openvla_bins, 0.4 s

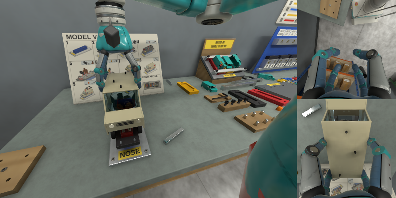R -81 -55 288, 0 85 53, -86 -27 43, 109, tips 0 -61 124, 61 0 124, 0 61 124, -61 0 124. L -392 41 -45, -1 85 53, 98 10 -16, 44, tips 0 29 123, 29 0 123, 0 -28 123, -29 0 123. Base. Head -41 32. Camera 251, 0 -85 -53

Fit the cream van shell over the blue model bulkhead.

128 134 132 128 128 128 190 128 128 128 128 128 128 128 128 128 128 128 128 128 128 128 128 128 128 89 128 128 128 128 128 128 128 128 128 128 128 128 128 128 128 128 128
